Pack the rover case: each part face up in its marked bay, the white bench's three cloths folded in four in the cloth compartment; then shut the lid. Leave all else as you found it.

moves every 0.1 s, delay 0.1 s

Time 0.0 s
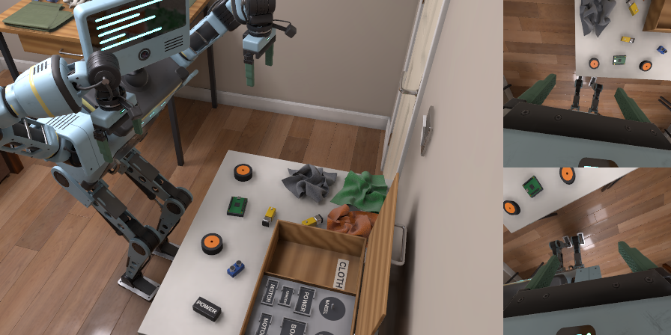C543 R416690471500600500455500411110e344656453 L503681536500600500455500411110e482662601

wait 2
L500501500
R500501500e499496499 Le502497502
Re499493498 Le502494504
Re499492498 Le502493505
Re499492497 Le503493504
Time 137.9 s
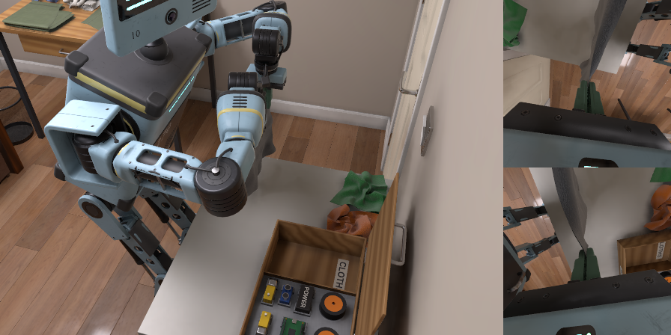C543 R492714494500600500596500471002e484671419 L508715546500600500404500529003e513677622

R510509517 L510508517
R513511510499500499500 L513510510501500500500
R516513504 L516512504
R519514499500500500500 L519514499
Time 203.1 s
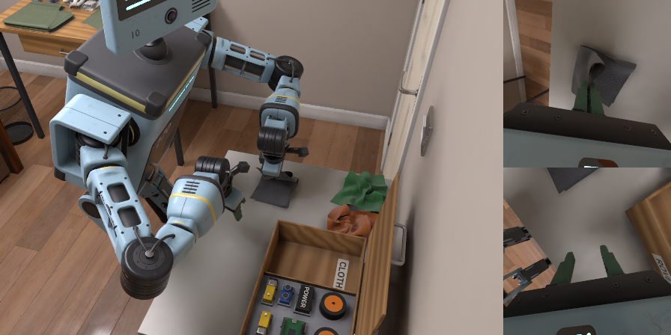C543 R481748464515597521580500440048e445692381 L515758510511592538474540412003e523700564

L495517485505500498500e498493471
L496516487504501499500e497494475
L497512490503500499500e497495482
L498508494e498496489
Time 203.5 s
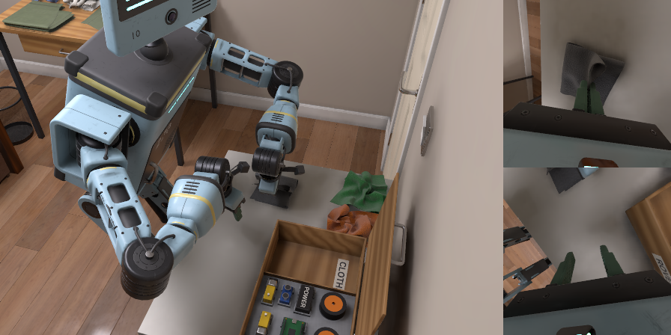C543 R481748464515597521580500440048e445692381 L513765504513588545475547415003e522698553

Le500494494
L500501499
hold
hold
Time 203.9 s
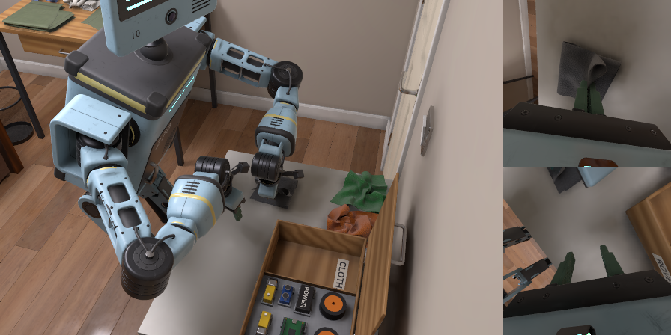C543 R481748464515597521580500440048e445692381 L513766503513588545475547415003e522696552

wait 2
L499501500e500494497
L499503499e500492494
L499505497500501500500e499494493
L498507497e499498492
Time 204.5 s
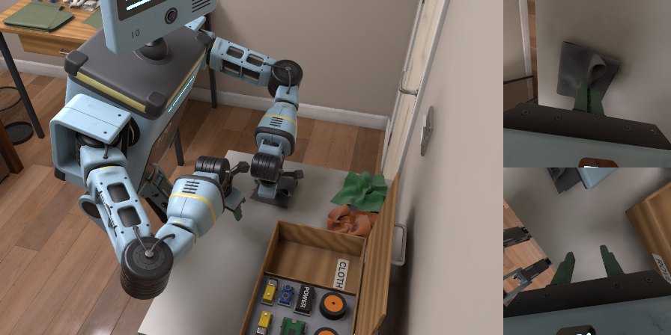C543 R481748464515597521580500440048e445692381 L513767503513588545475547415003e522694550

L498507496e498500493
L498507496
L499505497
L500504498
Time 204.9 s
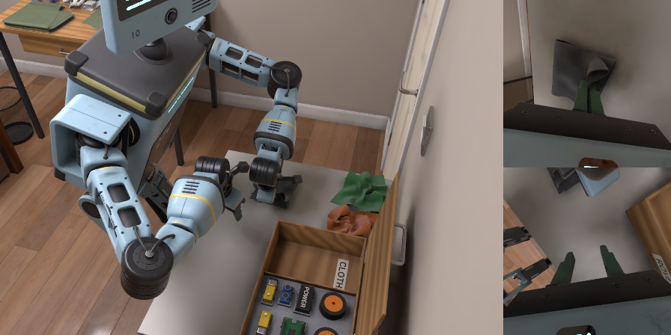C543 R481748464515597521580500440048e445692381 L512770502514588545474547415003e521695547

hold
hold
L499500500
L499500500501500500500
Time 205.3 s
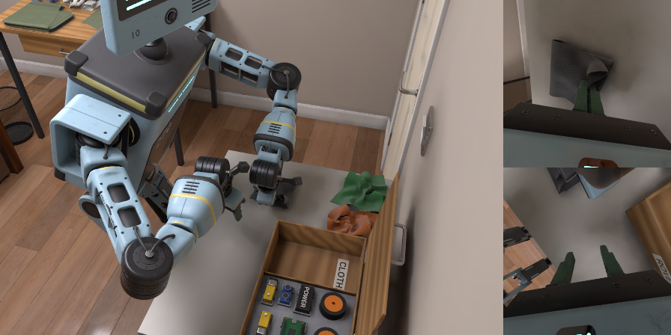C543 R481748464515597521580500440048e445692381 L512771501514588545474547415003e521695547

hold
hold
L500500499500500500511
L500500498500500500513
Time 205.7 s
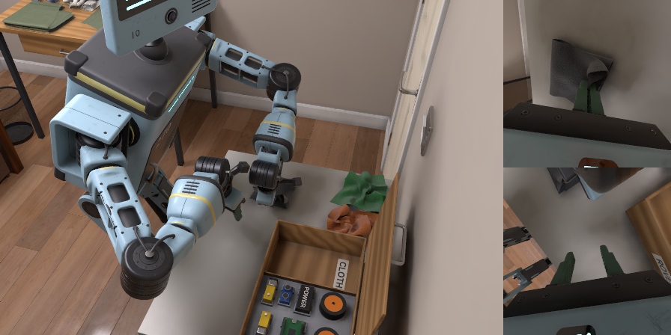C543 R481748464515597521580500440048e445692381 L512771501514588545474547416006e521695547

L499499496
L498499493499500500500
L498499491
L497499490
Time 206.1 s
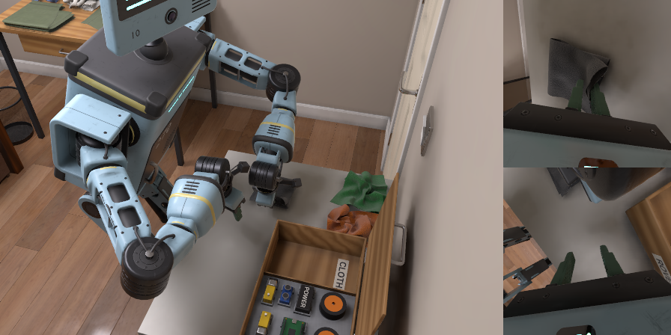C543 R481748464515597521580500440048e445692381 L511770499514588545474547415016e520695545

L497497489499500500500
L497494489497500501500
L497490491494500502500
L497486494490500503514
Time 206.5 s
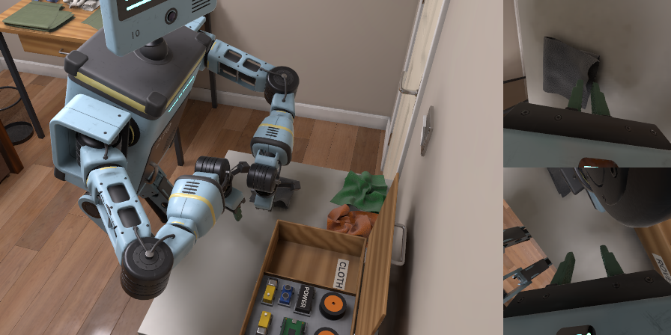C543 R481748464515597521580500440048e445692381 L510768494513590542474544414016e520695543

L498483499488500503500
L500480504486500504500
L500479507485500504500
L500480509486500504500e510490538
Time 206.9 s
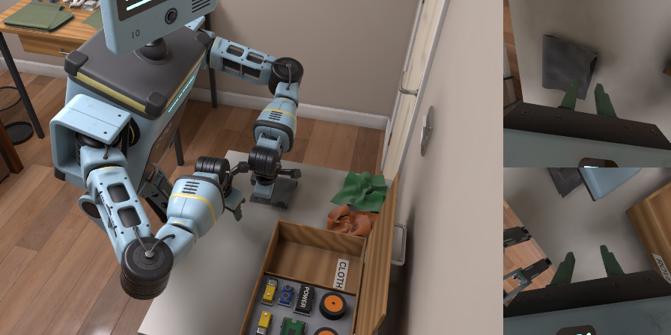C543 R481748464515597521580500440048e445692381 L509760494507597523472524407030e525691557

L501480509486500504500e507491536
L501481508487500504500e505494535
L500486506491500503500
L500492504495500502500
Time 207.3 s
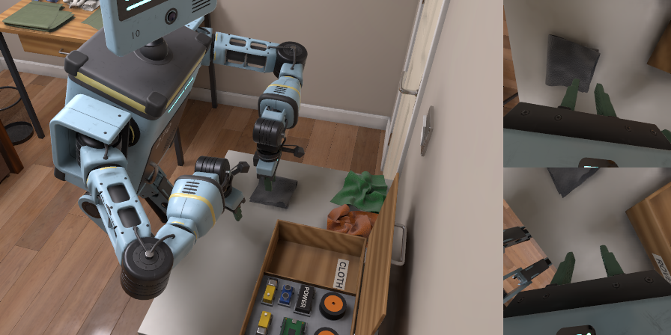C543 R481748464515597521580500440048e445692381 L510752498502600503471504404030e527688571

L500496501497500502500
L500499500499500501500
hold
hold
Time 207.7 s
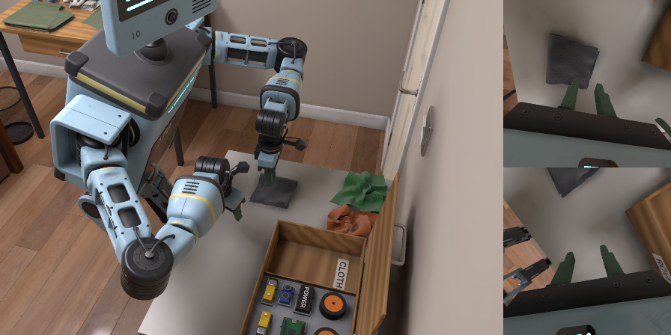C543 R481748464515597521580500440048e445692381 L510750498500600500471500404030e527688573

R501500500500501501497 L501498506500500500518
R502500501500503501497 L504496514
R504500503499505502500 L508492524
R505500505498508503500 L511489533
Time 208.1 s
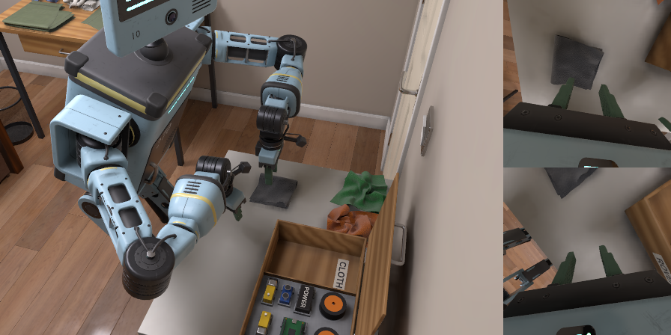C543 R482748464514597520577501437045e447692382 L511748504500600500471500404048e527687580

R506499505498509503500 L512487538
R507499505499510503500 L512487540e493487542
R507500506499510504500 L512487540
R508501507498510504500 L513488539
